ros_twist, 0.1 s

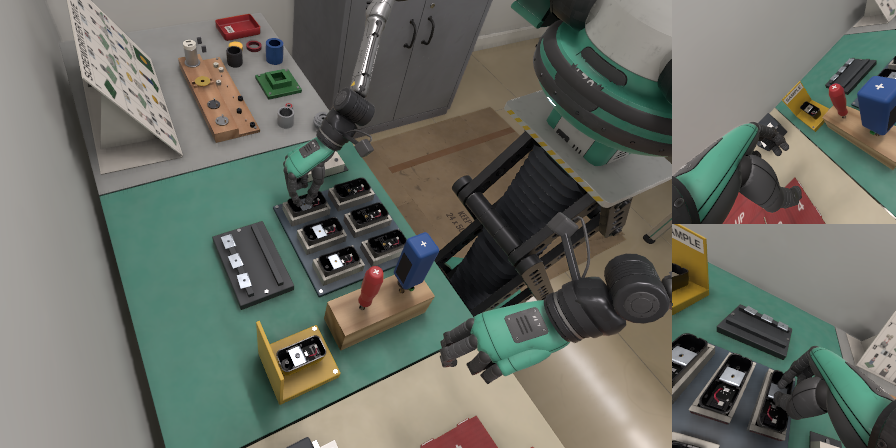R 484 -202 834, 3 19 -98, 99 -12 1, 0, tips 15 38 124, 16 58 125, 7 44 65, -10 42 58, -22 42 52. L 439 247 998, -1 -3 -100, -97 26 0, 54, tips 15 -12 124, 23 -81 125, 6 -81 126, -10 -40 66, -21 -40 59. Base. Camera 775 337 1584, -35 -49 -80, -89 45 11

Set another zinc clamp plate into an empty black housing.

right_twist: {linear: {x: 0.000, y: 0.000, z: 0.000}, angular: {x: 0.00, y: 0.00, z: 0.00}}
right_gripper: {position: 0.003}
right_thumb: {thumb_x: 0.001, thumb_y: -0.017, thumb_z: -0.002}
right_index: {index_x: -0.004, index_y: 0.012, index_z: -0.001}
right_middle: {middle_x: 0.000, middle_y: 0.000, middle_z: -0.010}
right_ring: {ring_x: 0.000, ring_y: 0.000, ring_z: 0.000}
right_little: {little_x: -0.001, little_y: -0.005, little_z: 0.018}
left_twist: {linear: {x: 0.000, y: 0.000, z: 0.000}, angular: {x: 0.00, y: 0.00, z: 0.00}}
left_gripper: {position: 0.054}
left_thumb: {thumb_x: 0.000, thumb_y: 0.000, thumb_z: 0.000}
left_index: {index_x: 0.000, index_y: 0.000, index_z: 0.000}
left_middle: {middle_x: 0.000, middle_y: 0.000, middle_z: 0.000}
left_ring: {ring_x: 0.000, ring_y: 0.000, ring_z: 0.000}
left_little: {little_x: 0.000, little_y: 0.000, little_z: 0.000}
cmd_vel: {linear: {x: 0.000, y: 0.000}, angular: {z: 0.00}}
